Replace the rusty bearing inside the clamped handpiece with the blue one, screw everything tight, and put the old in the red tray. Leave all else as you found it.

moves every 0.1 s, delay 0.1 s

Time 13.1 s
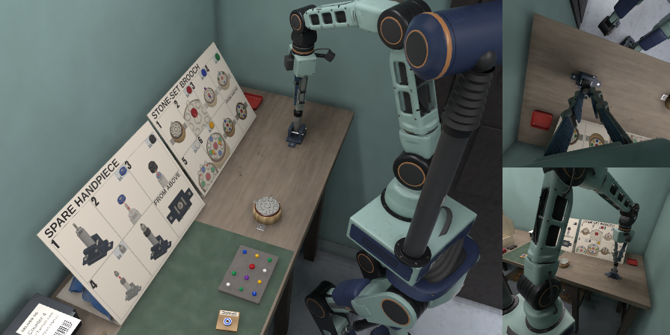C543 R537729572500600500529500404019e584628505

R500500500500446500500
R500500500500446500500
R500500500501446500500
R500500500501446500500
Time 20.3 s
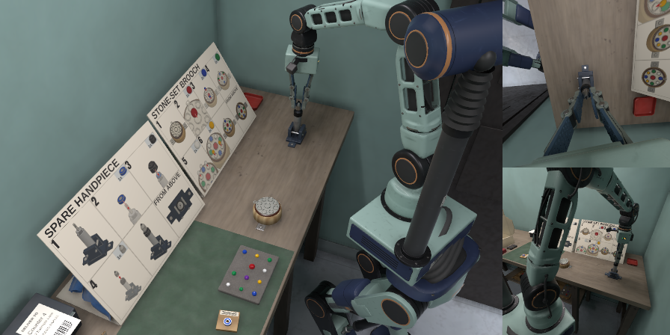C543 R537729572500600500401500511019e589628509

R500500500500444500500
R500500500500445500500
R500500500500445500500
R500500500500444500500
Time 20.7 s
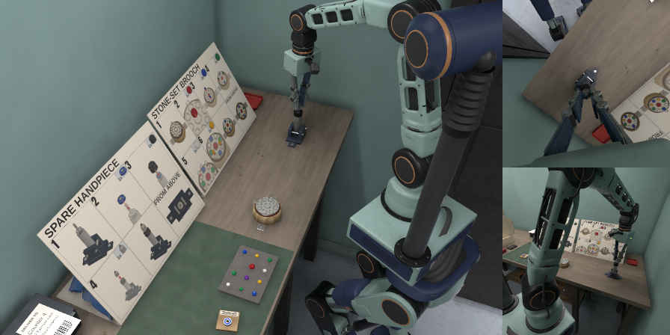C543 R537729572500600500426500433019e590628510

R500500500500444501500
R500500500500444501500
R500500500500444500500
R500499500501444500500
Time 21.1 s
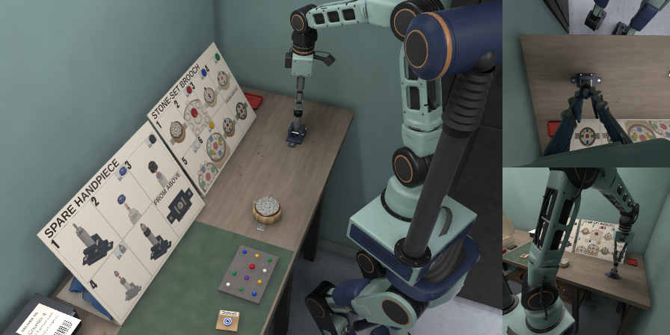C543 R537729572500600500499500400019e592628511

R500499500501444500500
R500499500500445500500
R500499500500445500500
R500499500501444500500
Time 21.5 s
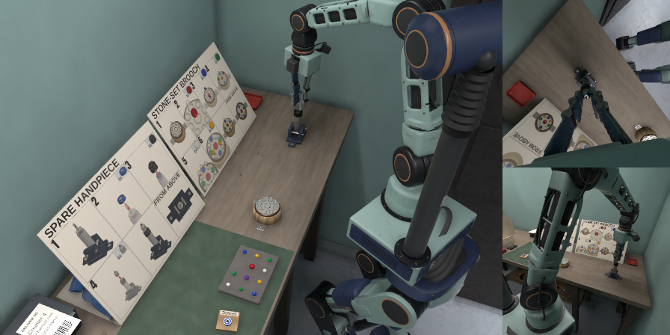C543 R537729572500600500574500432019e593629513

R500499500501444500500
R500499500500444500500
R500499500500444501500
R500499500500446501500
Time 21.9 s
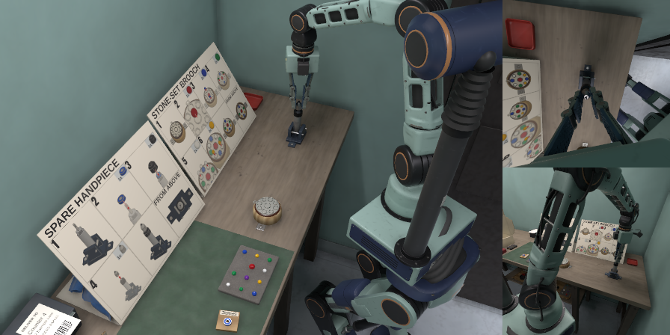C543 R537729572500600500600500510019e595629515

R500499500500456500500
R500499500500467500500e506501505
R500499500500478501500e511502509
R500499500500490501500
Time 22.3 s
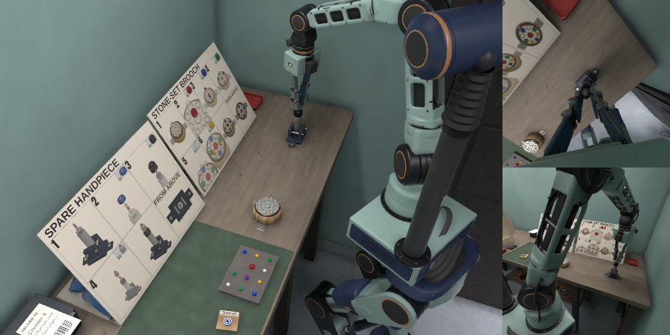C543 R537729572500600500576500564019e598630517

hold
R500499500500500500500
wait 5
R500498500
hold
hold
R500498500500500500511
hold
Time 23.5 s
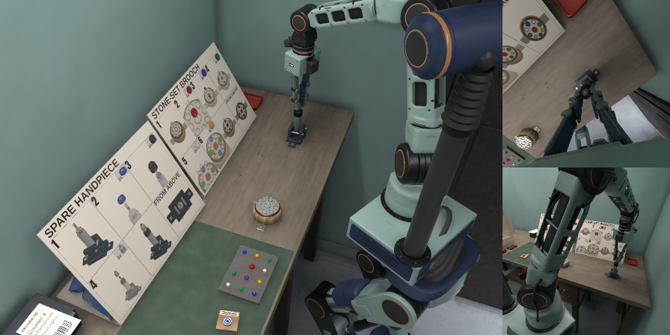C543 R537729572500600500573500568019e599630518

hold
hold
R500501500500505500500
R500501500500516500500
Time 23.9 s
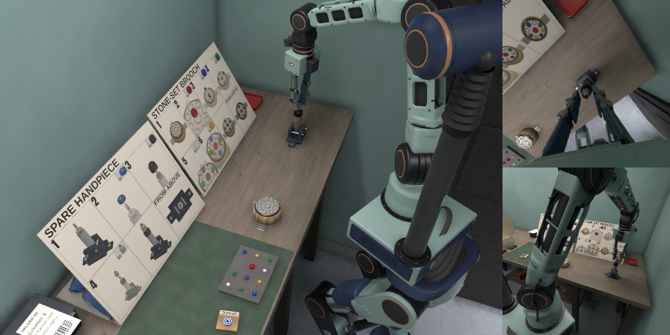C543 R537728572500600500573500568030e599630518

R500500499500529500500
R500500499500543500500
R500500500500551500500
R500500500499554500500
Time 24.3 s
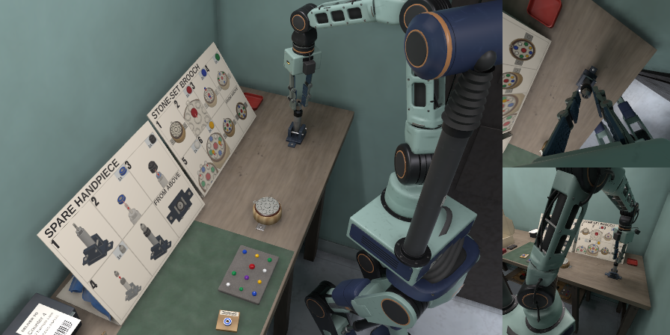C543 R537728572500600500595500532030e598629516

R500500500499556500500
R500500500500556500500
R500500500500555500500
R500500500500556500500
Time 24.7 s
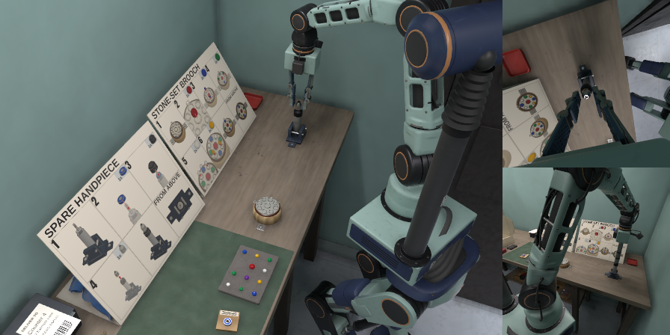C543 R537728572500600500588500453030e595629514

R500500500500556500500
R500500500499555500500
R500500500499555500500
R500500501500555500500
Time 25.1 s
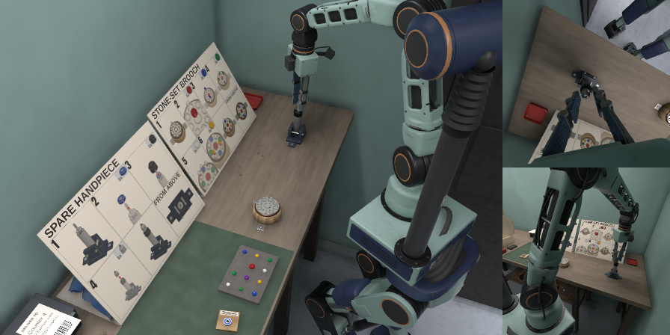C543 R537728572500600500523500403030e593628512

R500500500500556500500
R500500499499555500500
R500500500499555500500
R500500500500556500500
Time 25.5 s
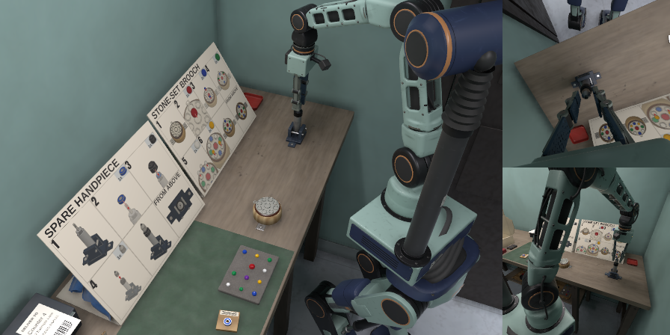C543 R537728572500600500444500417030e591628511

R500500500500556500500e499500499
R500500500500555500500
R500500501500555500500
R500500500500555500500
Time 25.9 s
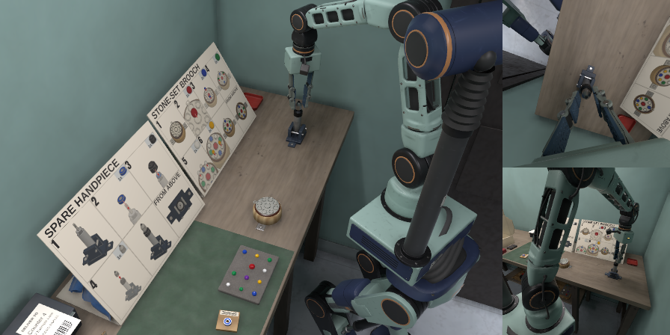C543 R537728572500600500401500486030e590628510

R500500500500556500500
R500500500500555500500
R500500500500556500500
R500499500500555500500
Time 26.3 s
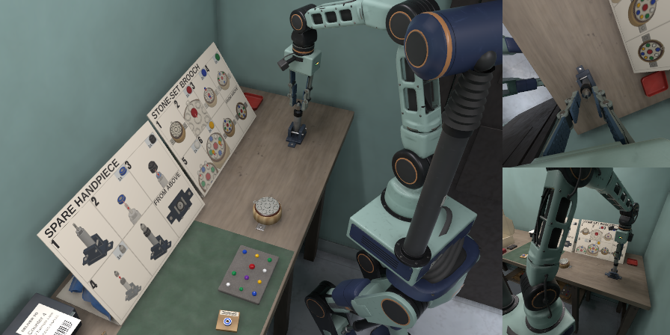C543 R537728572500600500423500564030e589628509

R500500500500556501500
R500500500500556501500
R500500500500556500500
R500500500500556500500
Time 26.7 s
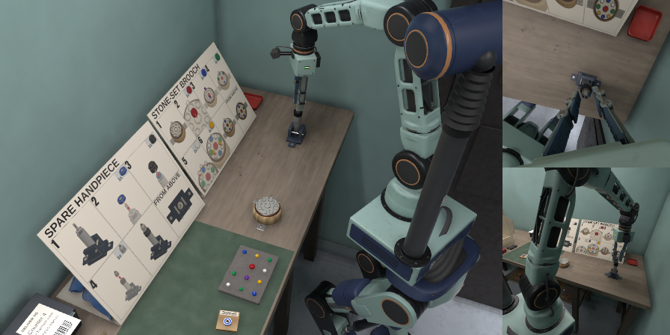C543 R537728572500600500496500600030e587628507

R500500500500551500500
R500500500500542500500
R499500500500528500470
R500500500500514500500
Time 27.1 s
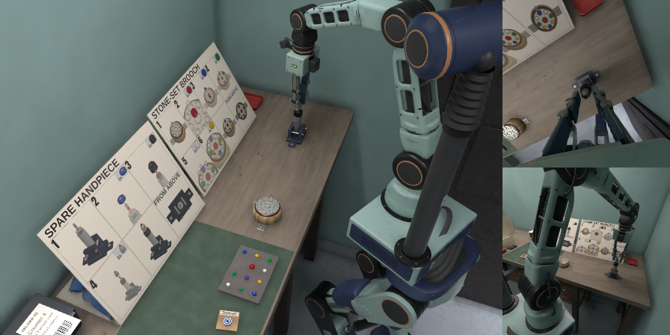C543 R537728572500600500564500577030e586628506

hold
hold
hold
hold
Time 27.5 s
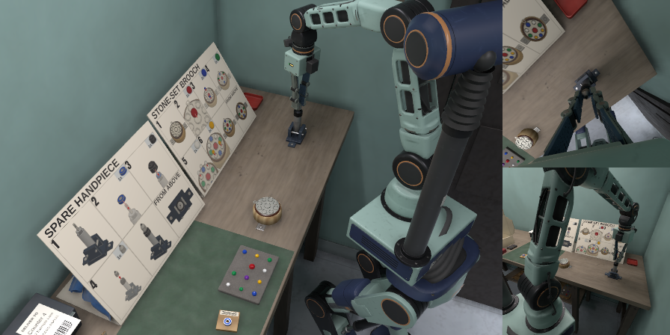C543 R537728572500600500573500568019e585628506

R500500500500496500500
R500500500500485500500
R500500500500472500500
R501500500500459500500
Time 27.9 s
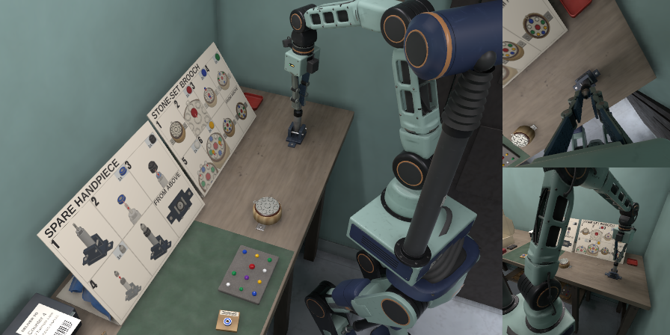C543 R537728572500600500566500575019e585628506

R501500500500450500500
R501500500500447500500
R501500500500446500500
R501500500500446500500
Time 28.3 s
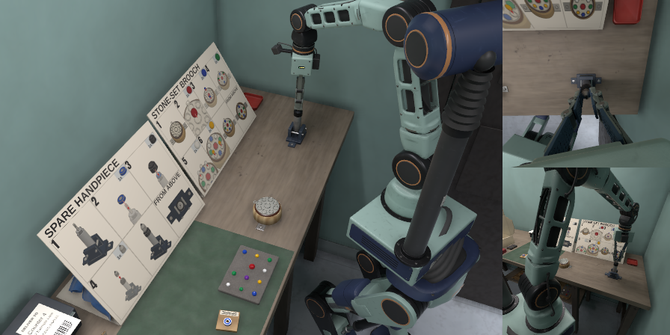C543 R537728572500600500503500600019e587628507

R500500500500447500500
R500500500501446500500
R500500500501447500500
R500500500500447500500
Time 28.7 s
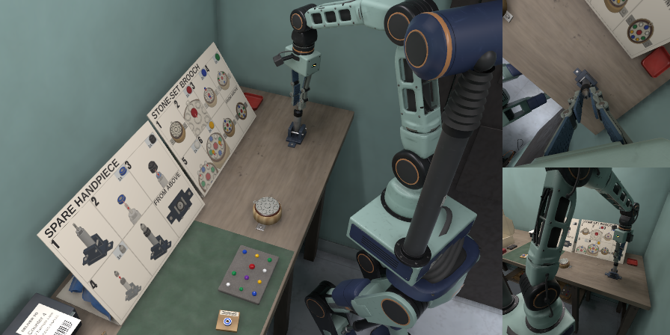C543 R537728572500600500430500572019e588628508

R500500500500446500500
R500500500501447500500
R500500500500447500500
R500500500500446500500
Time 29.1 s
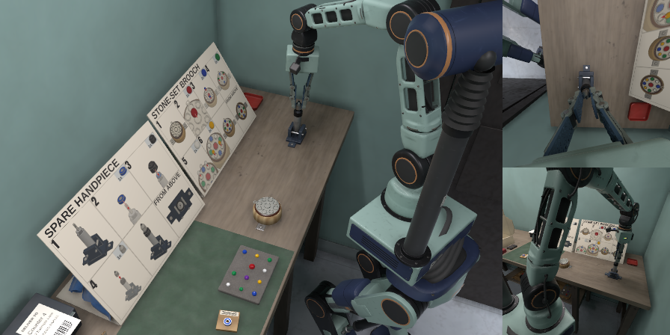C543 R537728572500600500400500500019e589628509

R500500500500446500500
R500500500500447500500
R500500500500447500500
R500499500501447500500
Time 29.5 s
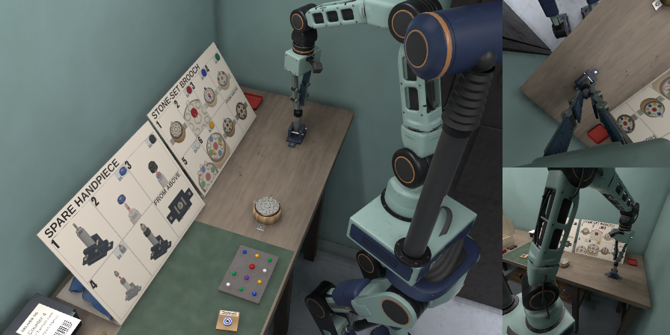C543 R537728572500600500431500428019e591628510

R500499500501446500500
R500499500500446500500
R500499500500446500500
R500499500501447500500
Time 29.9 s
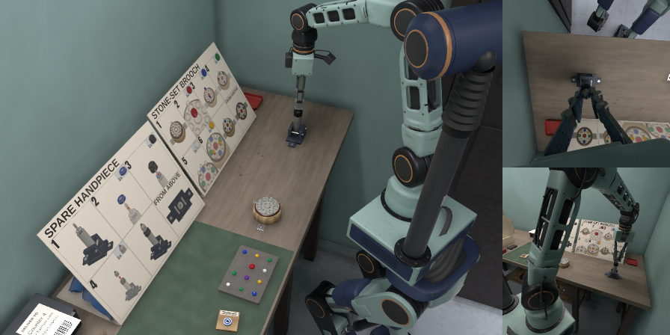C543 R537728572500600500504500400019e592628512

R500499500501447500500
R500499500500447500500
R500498500500446501500
R500498500501447501500
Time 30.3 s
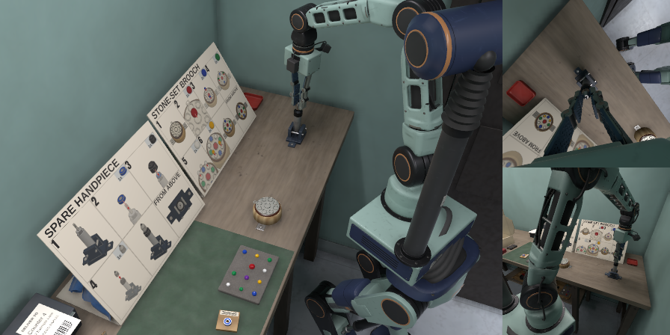C543 R537728572501600500574499433019e594629513

R500498499501447500500
R500497499501446500500
R500497500500446500500
R500496500500446500500
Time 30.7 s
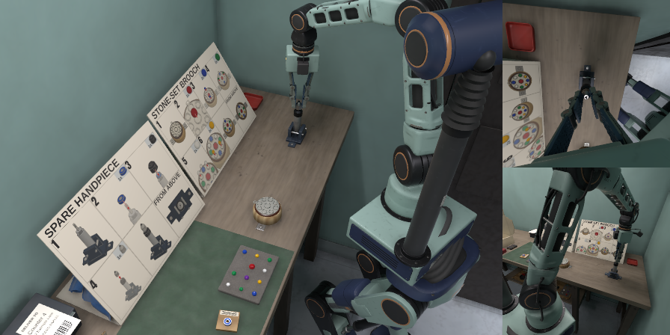C543 R537728572500600500600500507019e596629514

R500496499500452500500e510502507
R500497499500466500500e519505518
R501500499499477500500e528511529
R500500500499483501500e529514530
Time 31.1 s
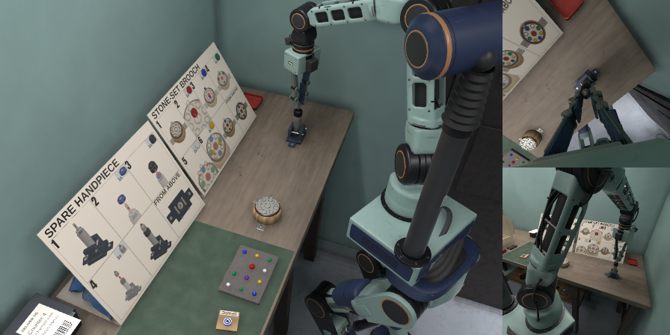C543 R537727572501600501573499568019e600630518

hold
hold
R500500499500500500500
R500500500
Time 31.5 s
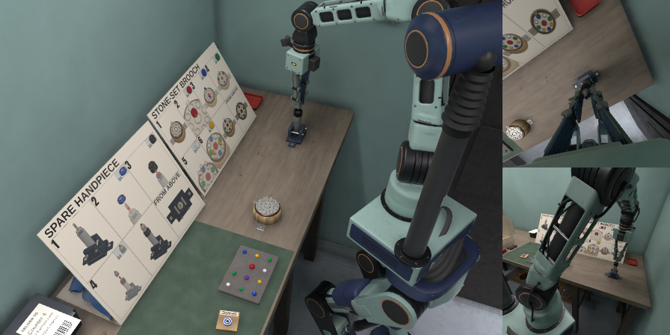C543 R537727572500600500562500578019e608633526

R500497500500502500500e502501503
R499490500500510500500e505502505
R496485501499521500500e500500501
R487488504499533500500e488501501
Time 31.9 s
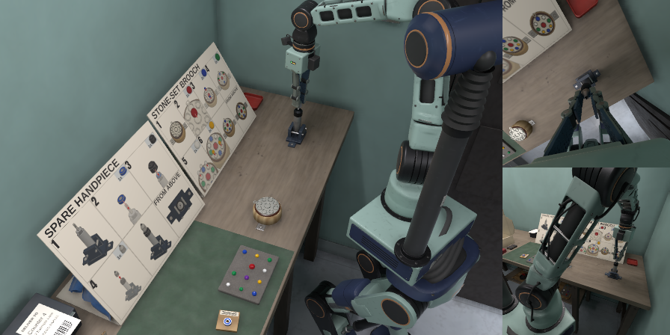C543 R537725572500600501567500574019e609634527

R477494506499543500500e479503505
R472498507500549499500e473504505
R472500508500552500500e471505505
R473504507501552500500
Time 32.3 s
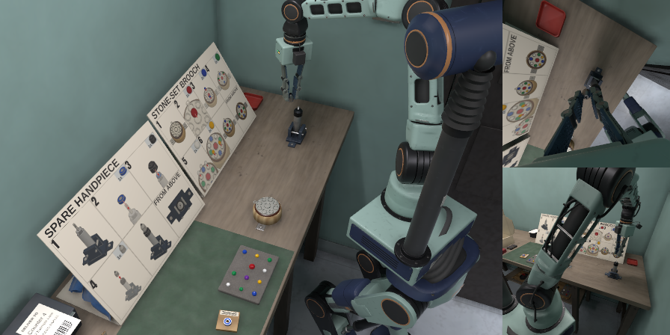C543 R529722575500600499597500523019e601635528

R477508507501552500500
R480512505500552500500
R485517504500552501500
R490523503500553500500
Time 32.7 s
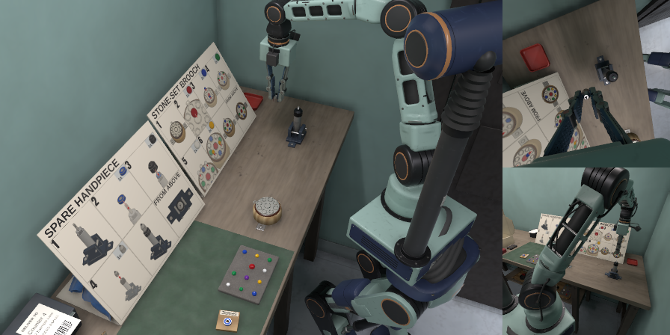C543 R518725578501600500586499448019e590638531

R494528501500552500500
R497532501500553500500
R499533500500553500500
R500534500500552500500
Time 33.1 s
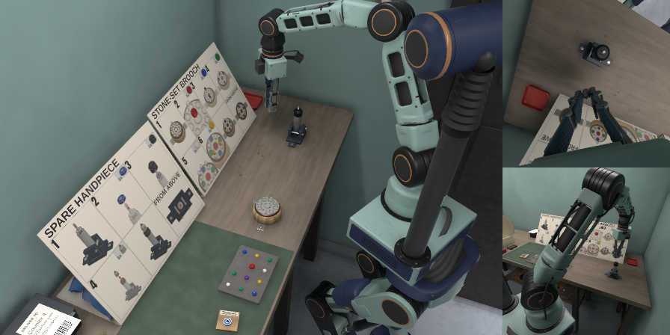C543 R515737578500600499523499403019e583640531

R500533500501550500500
R501530500501545500500
R501524500500537500500e492505503
R500517500500525501500
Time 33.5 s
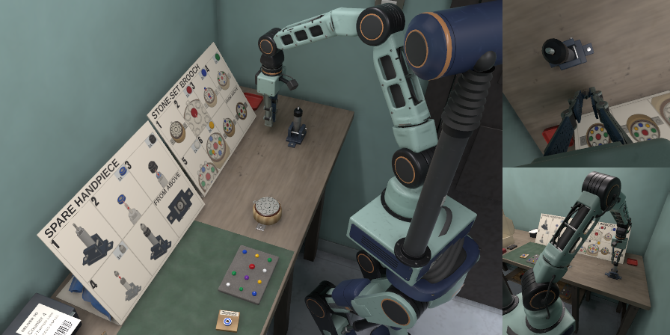C543 R515751578500600500451500413019e577642531

R500512500500514500500
R500509499500506500500
R500507500
R500504500
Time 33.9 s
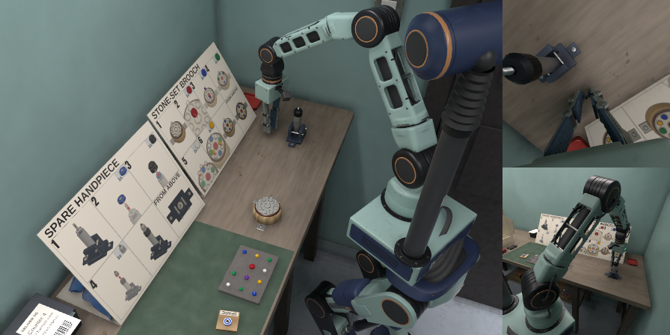C543 R515757578500600500430500428019e575644532

R500501500500500500515
hold
hold
hold
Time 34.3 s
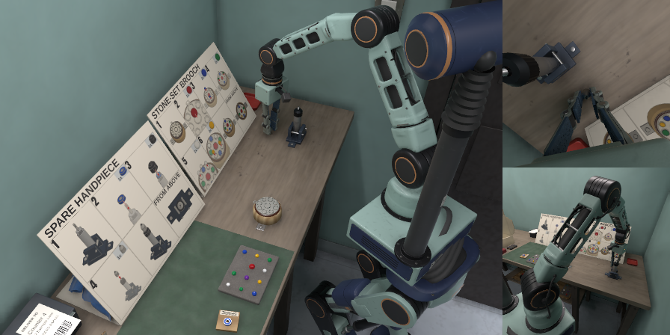C543 R515758579500600500430500429025e575644532

hold
hold
R500502500
R500506500
R500509500
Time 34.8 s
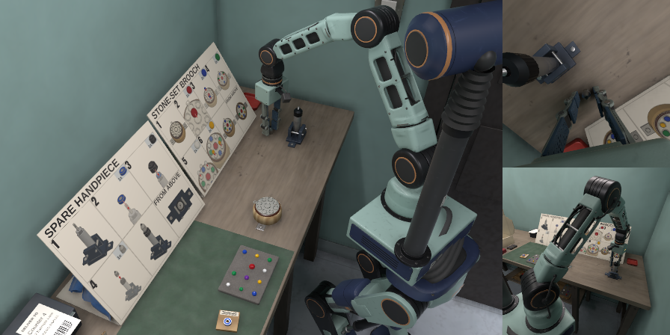C543 R515759579500600500430500428034e575644532

R500506500
hold
R500505500
hold
R500503500500503500500
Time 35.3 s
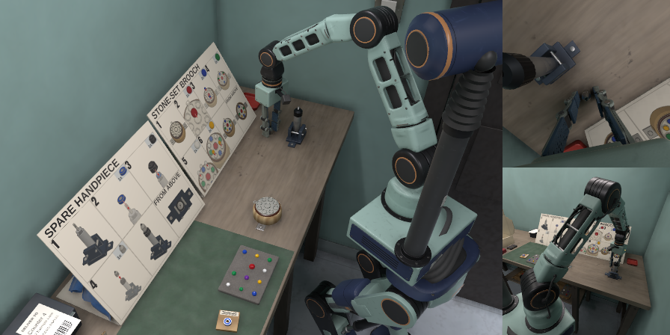C543 R515760578500600500430500428034e574644533

R500497500500511500500
R500489500500522500500
R500478500500534500500
R500470500500544500500
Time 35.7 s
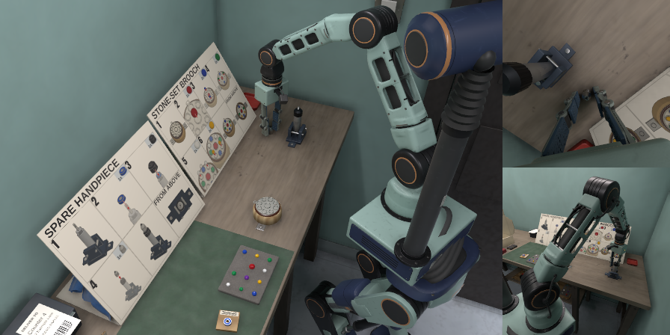C543 R515758579500600500419500441034e574644531

R499466501500549500500
R500465500500552500503
R500465500500553500500
R500466500500553500500
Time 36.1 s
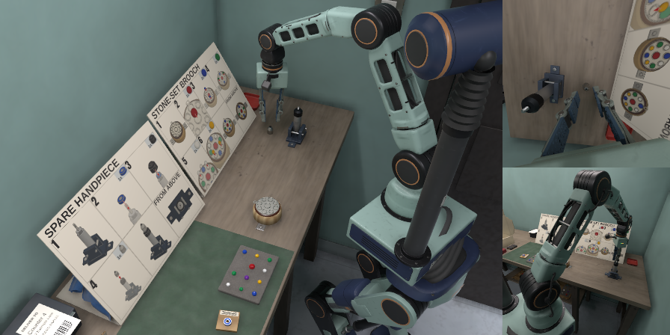C543 R515744578500600500400500508035e573639523

R502468500500552500500
R505471499500553500500
R509474498500554500500
R514480496499552500503
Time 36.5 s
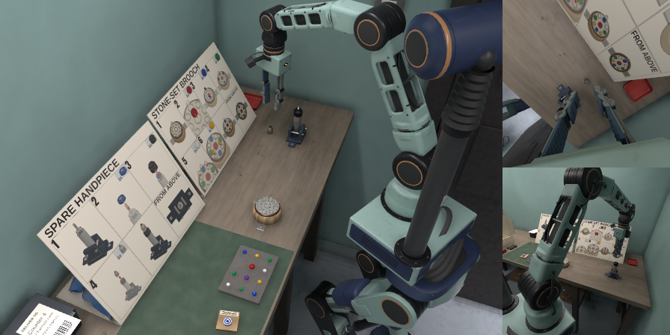C543 R516730578500600500437500578037e573635516

R520485495499553500500
R525491494500553500500
R529496492500553500500e517489485
R529499492500548500503e517491487
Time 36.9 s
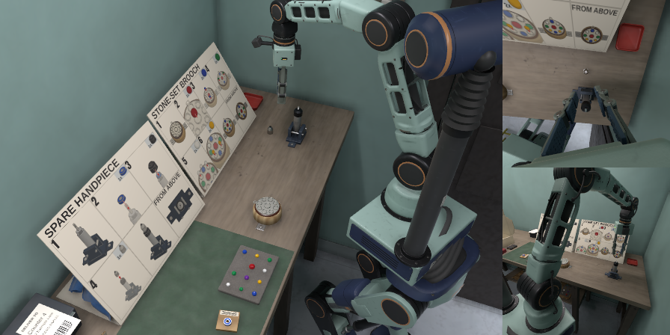C543 R524723576500600500511500599040e577632510

R520501495500533499500
R510503497499519499500
R505505499499513499500
R506504499500512500500
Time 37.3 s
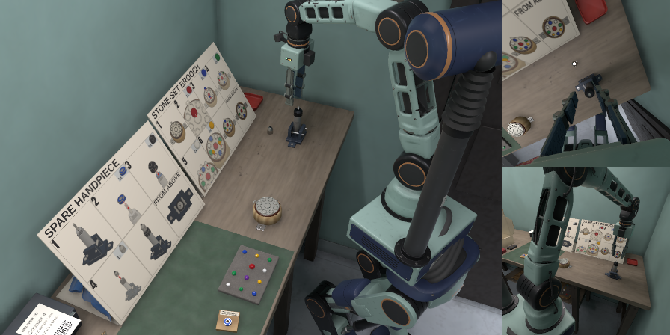C543 R533723573500600500559500580043e582629505

R506504498500512500500
R506504498500512500500
R506505499500513500500e491500491
R505508499500514500500e477503484
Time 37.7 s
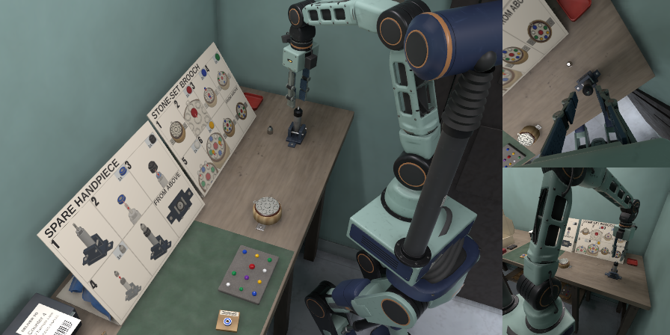C543 R536725573500600500573500568043e583628505

R501513498500514499500e467508482
R501518500500515499500e462512482
R501517501501512500500e469511487
R501515502501505500460e481508494
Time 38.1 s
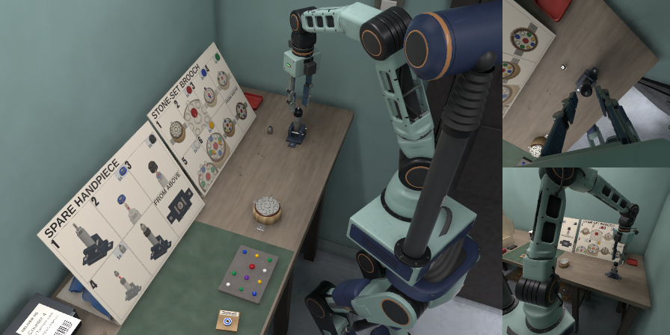C543 R537731572500600499586500551043e571631498

R501510501500501500460e491504499
R501504501500500500460
hold
hold
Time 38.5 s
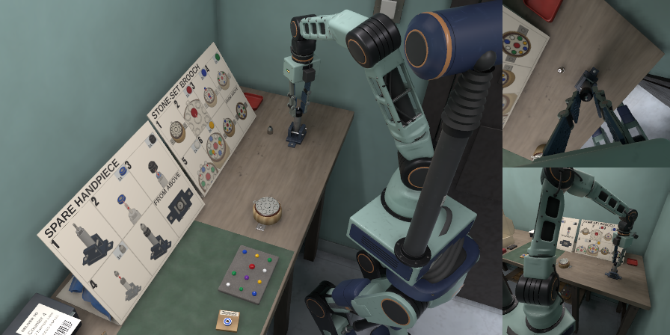C543 R537735572500600500589501546028e565633496

hold
hold
hold
R501500501501488499500
